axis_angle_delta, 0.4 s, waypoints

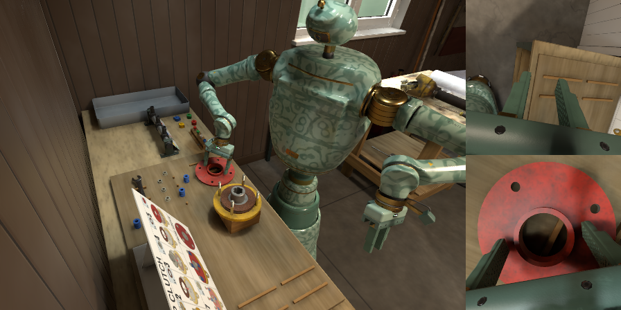R 345 -248 52, 25 1 -97, 33 -94 7, 92. L 399 413 220, 31 15 -94, 91 -35 24, 32. Base. Camera 988 414 832, -60 -52 -61, -69 72 5

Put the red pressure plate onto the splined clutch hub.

right position: 0.0 0.0 -0.3; rotation: 0.26 -0.96 -0.13 0.1; gripper: 5.2
left position: 0.0 0.0 0.0
base: 0.0 0.0 0.0
